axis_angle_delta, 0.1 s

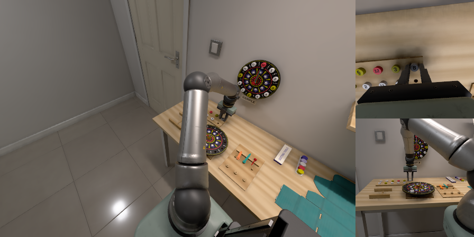R 262 -553 27, 0 0 -100, -100 -2 0, 25. Base. Camera -7 97 673, 53 -46 -72, -66 -76 0

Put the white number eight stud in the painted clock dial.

position: 0.0 0.0 0.0; gripper: 0.0
